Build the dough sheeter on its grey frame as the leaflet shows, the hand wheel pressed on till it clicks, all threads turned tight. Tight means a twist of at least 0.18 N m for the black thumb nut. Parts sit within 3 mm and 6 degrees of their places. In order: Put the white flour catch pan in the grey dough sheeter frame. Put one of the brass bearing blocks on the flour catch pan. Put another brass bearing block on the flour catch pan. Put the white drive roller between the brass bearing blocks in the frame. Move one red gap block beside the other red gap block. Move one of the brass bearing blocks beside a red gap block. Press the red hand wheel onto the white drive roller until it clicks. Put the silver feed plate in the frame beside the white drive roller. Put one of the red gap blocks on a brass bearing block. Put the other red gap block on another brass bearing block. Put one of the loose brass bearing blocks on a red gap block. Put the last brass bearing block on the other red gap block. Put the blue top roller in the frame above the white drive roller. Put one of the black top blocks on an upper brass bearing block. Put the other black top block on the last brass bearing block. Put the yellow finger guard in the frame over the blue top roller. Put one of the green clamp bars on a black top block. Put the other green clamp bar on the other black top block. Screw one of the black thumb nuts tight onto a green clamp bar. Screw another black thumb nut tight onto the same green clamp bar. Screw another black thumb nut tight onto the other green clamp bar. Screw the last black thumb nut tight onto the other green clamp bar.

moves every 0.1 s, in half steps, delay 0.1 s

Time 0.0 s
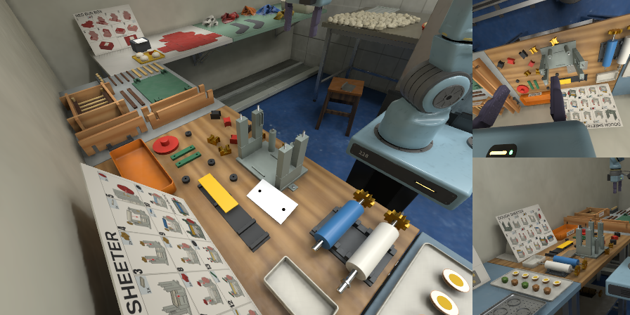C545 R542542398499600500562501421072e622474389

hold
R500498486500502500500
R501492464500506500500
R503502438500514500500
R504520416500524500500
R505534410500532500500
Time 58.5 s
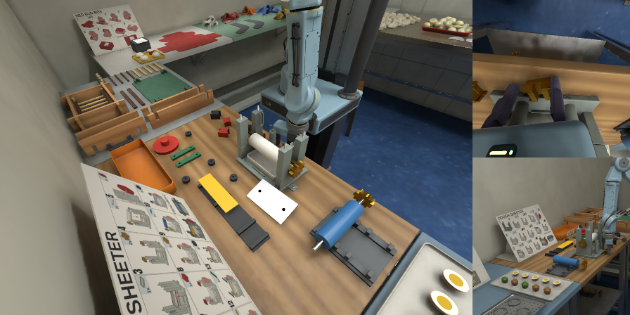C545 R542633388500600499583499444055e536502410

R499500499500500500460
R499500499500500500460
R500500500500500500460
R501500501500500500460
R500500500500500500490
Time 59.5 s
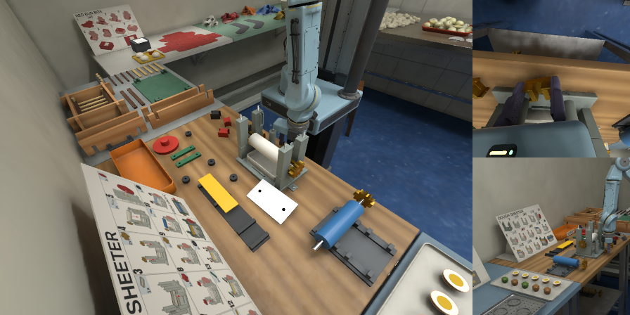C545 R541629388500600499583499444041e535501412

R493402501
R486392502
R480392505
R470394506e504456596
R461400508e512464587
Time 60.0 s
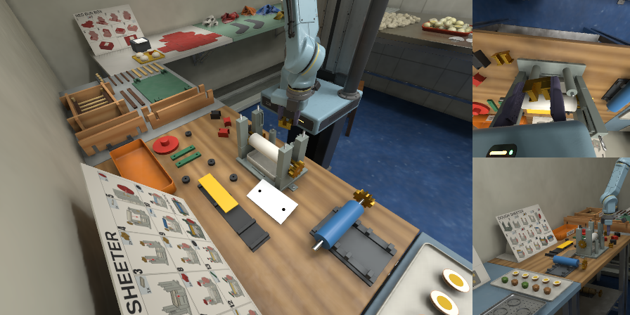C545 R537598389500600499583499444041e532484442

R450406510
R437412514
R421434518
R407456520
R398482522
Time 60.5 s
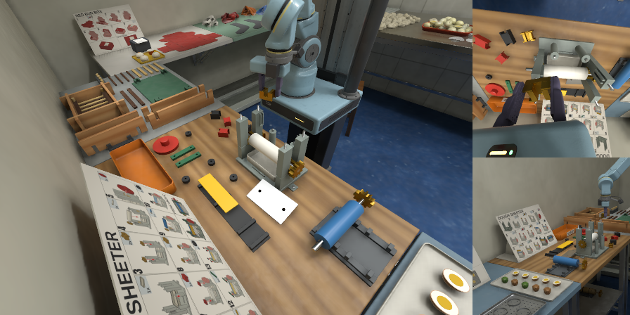C545 R520578393500600499583499444041e537479457

R396508525
R400534524
R406552521
R416566520
R423574519
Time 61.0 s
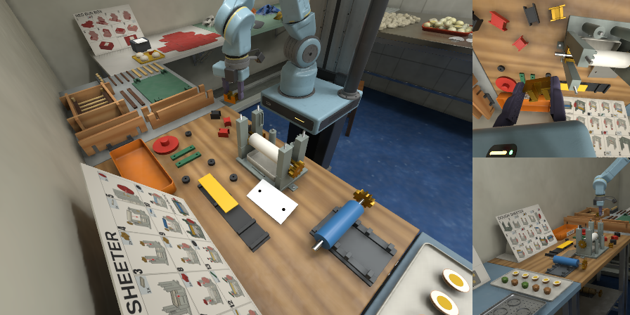C545 R493585400501600499583499444041e524482458

R428582517
R436586515e422550482
R444590513
R449594512
R457598509
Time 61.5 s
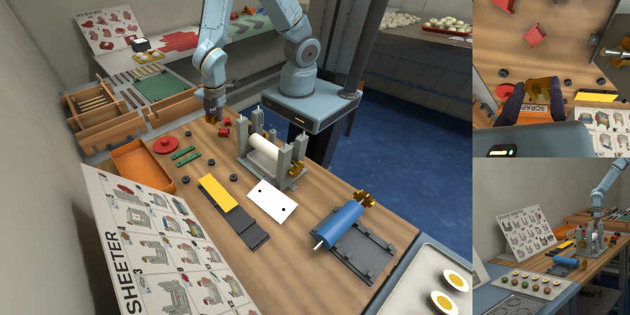C545 R475609405500600499583499444041e503495453

R466598507
R481582503
R493558501
R500536500
R500522497
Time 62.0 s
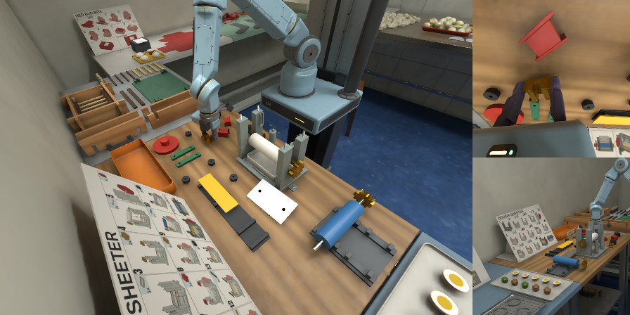C545 R468631406500600499583500444041e489509445

R501510499
hold
R500502500500502500500
hold
hold
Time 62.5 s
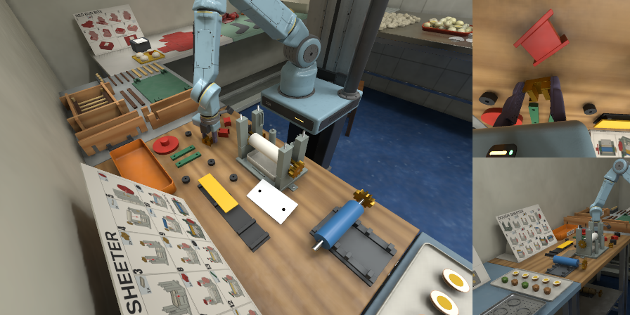C545 R468633406500600499583500444041e489511443

R500502500500500500510
hold
hold
hold
R500498500
R501488499
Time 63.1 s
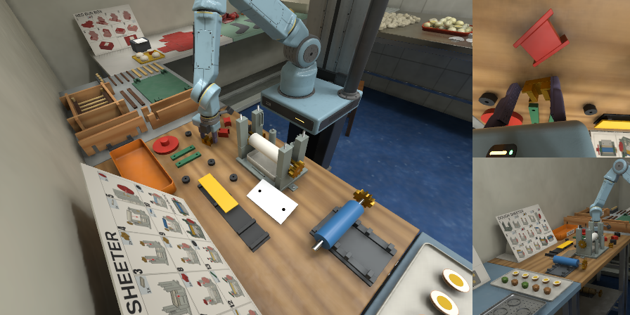C545 R468633406500600499583500444052e488511443

R503476497
R501454499
R492436500499504501500
R462434497495518507500
R434446493492534512493
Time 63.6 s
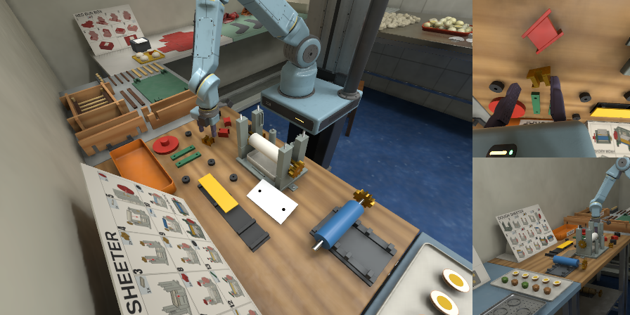C545 R468623406499600499582500442052e492505448

R415464491491546517500
R408480492488554519500e499504490
R407496490486558521500e494514478
R404504493485558522500
R407514493488554522500
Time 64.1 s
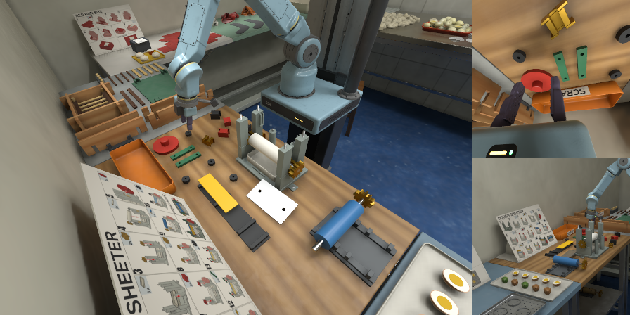C545 R445614404482598493548503413045e494504447

R410524493491550519500
R428534493492534512500
R453536496495516507500
R477524499
hold
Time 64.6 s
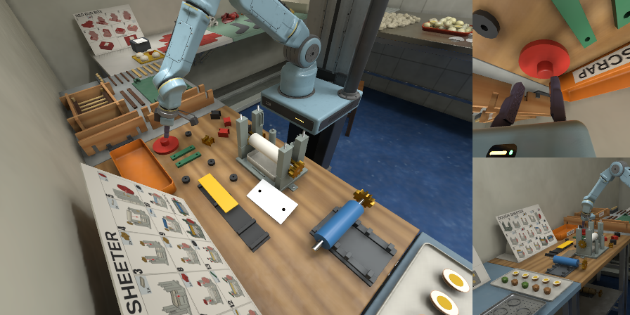C545 R424621403466594495513499401045e489514437

R500500500
hold
hold
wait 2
R496510496
R490522492
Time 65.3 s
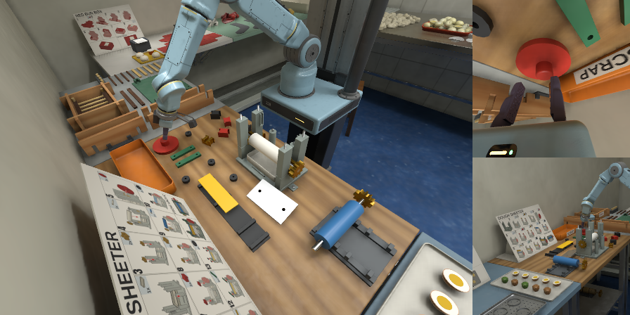C545 R423622402466594495513500401045e488515436

R488530492
R489528497
R492524500
R493518501500500500460
R497510503500500500460
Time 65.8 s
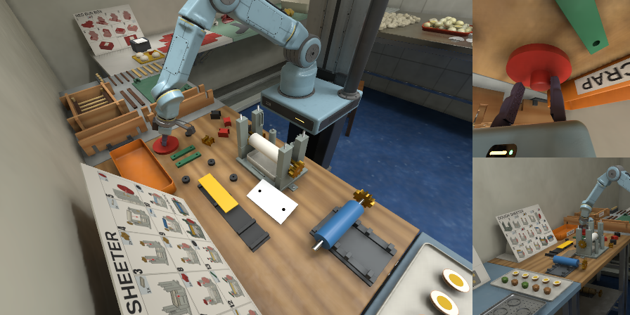C545 R421629401466594495514500401045e486521434

R499502501500500500460
R500498500500500500468
hold
hold
R500496500
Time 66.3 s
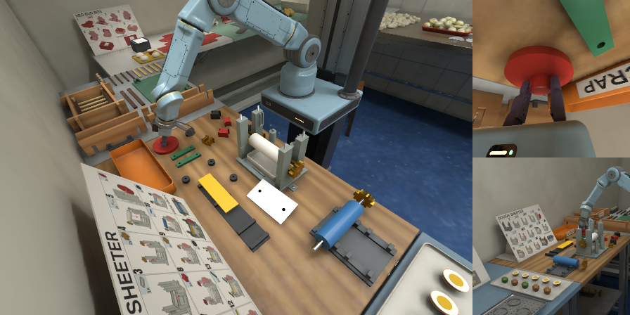C545 R420630402466594495514500401031e485522434

R504478502
R511454503496502496500
R535438506485506481500
R559434508475512463500
R576436509464514452500e489460616
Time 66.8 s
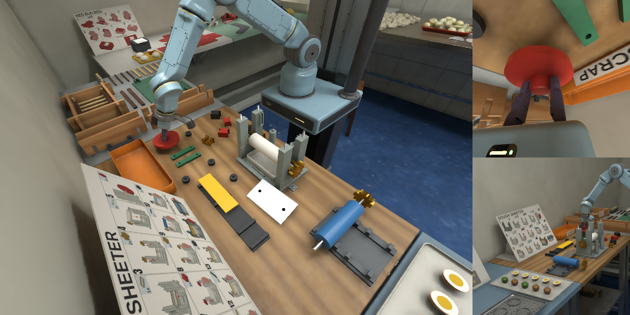C545 R424622402471595491511494401031e486515441

R585446507459516446500e489472610
R592458506457516444500e485490611
R599466507456518440500
R602476507455518438500
R600488503455518441500
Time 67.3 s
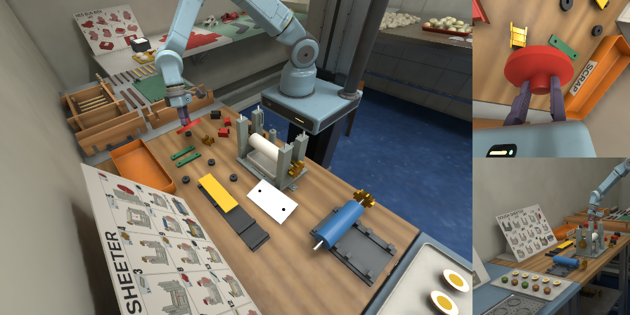C545 R447608404514589457483459410031e483509471

R602500502455518441500
R598508500456518443500
R595514497457518444500
R592518494460516447500e456638594
R576518488473510465500e469610555
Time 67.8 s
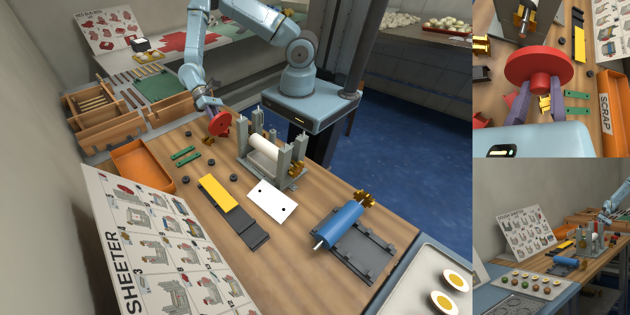C545 R474609404541547422443447438031e472530502

R558516480488504484500e481572520
R536508486496502493500e490538507
Re497512500
hold
hold
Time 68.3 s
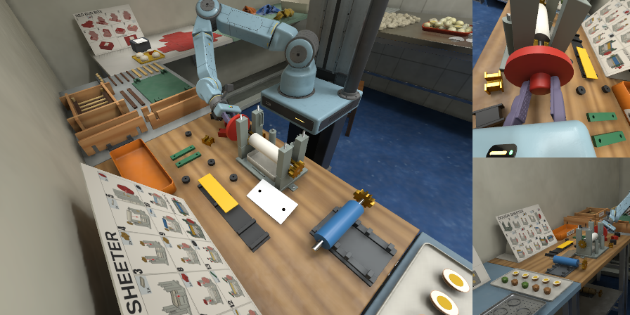C545 R487612401543530415431450448031e468547510

hold
R500500500
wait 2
R502500496497500500500
R506502492
R508502490
R508498490
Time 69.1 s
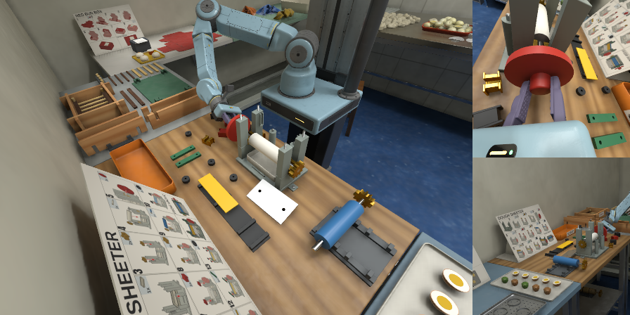C545 R488612400543529415431450448031e467549509

R508498490
R509500489
R512500486
R514500482
R515500481
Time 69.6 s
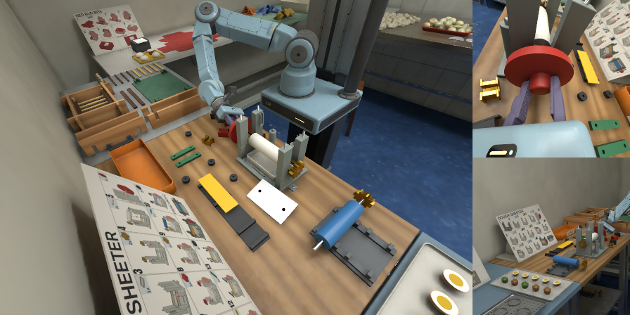C545 R490612397543529415431450448031e466551508

R514500482
R513498485
R512498486
hold
hold
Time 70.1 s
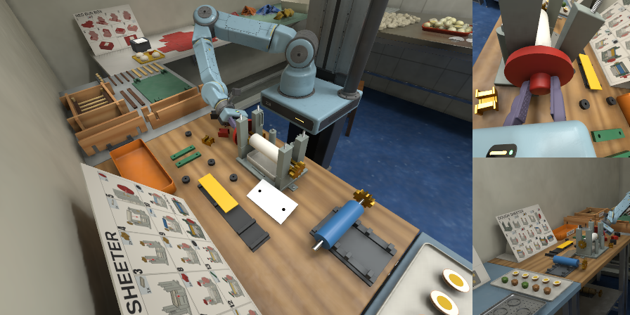C545 R493612393543529415431450448031e465553505

R503500497
R499500501
R494500508
R490500512
R491500511
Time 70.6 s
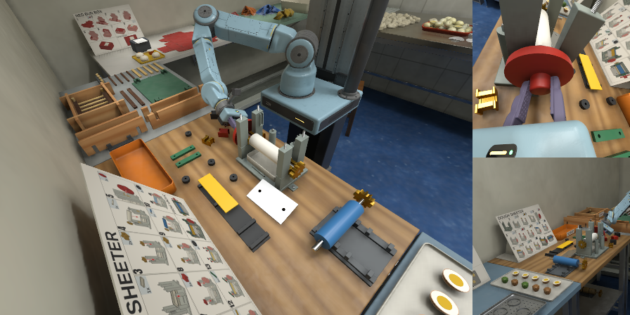C545 R493612393543529415431450448031e465553505

hold
hold
R500500500
R502500496
R503500494
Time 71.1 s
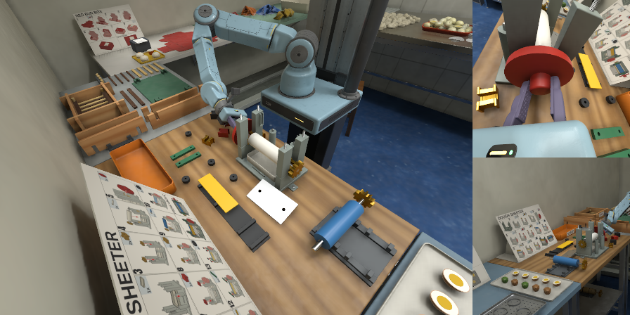C545 R492612394544529415431450448031e465552506

R503500494
hold
hold
hold
R500500500500500500510
hold
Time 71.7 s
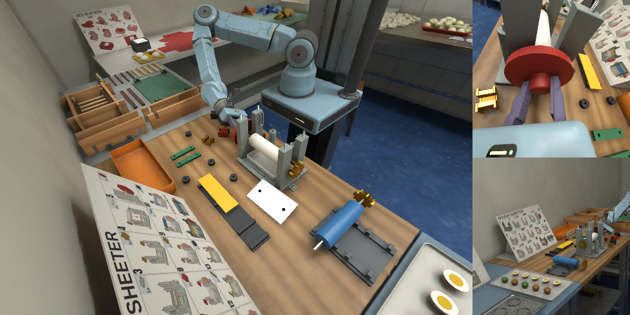C545 R493612393544529415431450448031e465553505

hold
hold
R500500500
R493496507
R482490519
R470484535
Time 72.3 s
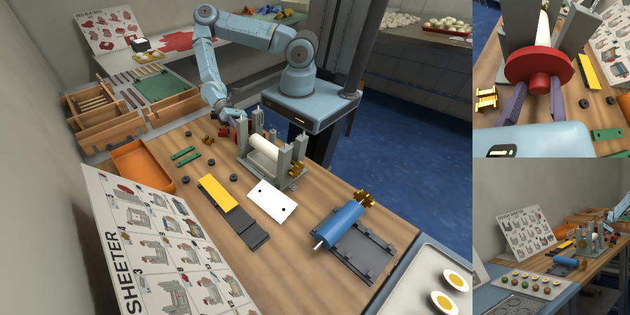C545 R492612394544529415431450448041e465552506

R463474542
R468448527507502502500
R480424505515504505500
R495410480525504510500e557368462
R502410463532506511500e566368445
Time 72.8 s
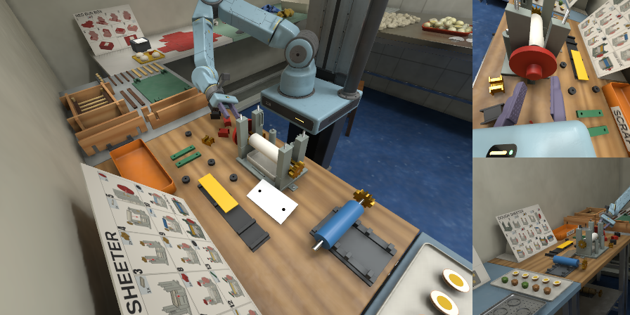C545 R484600401542534416431451446041e473531507

R506416451536508513500e576370426
R511420441538508514485e588378409
R516434429536508513500e593394388
R519452417536508513500e586418378
R519484417535508511500e556456389
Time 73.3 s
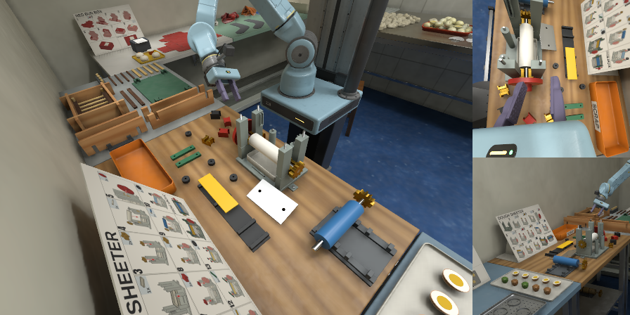C545 R487577387531564430432463436041e495498485

R517512427532508511500e530484399
R514532433529508511500e517500403
R514550438529508511500e511512403
R514564444531508513500e507522401
R514574450532508511500e503530400
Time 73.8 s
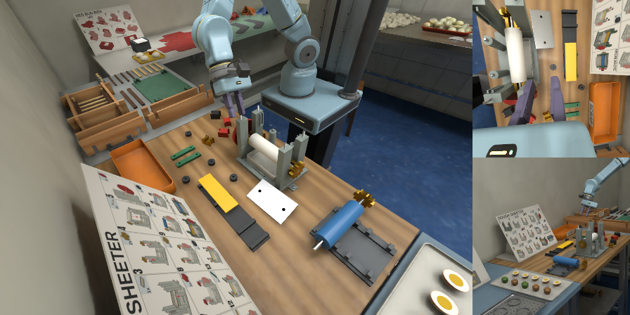C545 R492581366519585451431477431026e504493456

R513580455532508511500e506536397
R509586459533508513500e516542393
R510590461536508513500
R512596462536508513500
R510596466533508513500
